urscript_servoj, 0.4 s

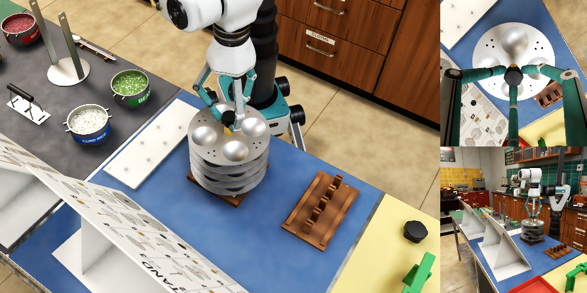R joints 117 45 -102 67 -78 98 141, 642 -301 190, 0 0 -100, 50 87 0, 28, tips 0 -20 199, 17 11 199, -18 10 199. Torso joints 282. Base. Camera 1222 -485 879, -59 17 -79, 28 96 0
servoj([2.0376, 0.7931, -1.7859, 1.1761, -1.3595, 1.7186, 2.4591])
rq_move(214)
set_thumb([0.000, -0.020, 0.199])
set_index([0.017, 0.011, 0.199])
set_middle([-0.018, 0.010, 0.199])
set_torso([0.282])
set_base([0.000, 0.000, 0.0000])

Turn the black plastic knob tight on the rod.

servoj([2.0379, 0.7908, -1.7874, 1.1710, -1.3566, 1.7194, 2.5525])
rq_move(235)
set_thumb([0.000, -0.007, 0.194])
set_index([-0.001, 0.001, 0.192])
set_middle([-0.001, -0.002, 0.192])
set_base([0.000, 0.000, -0.0001])
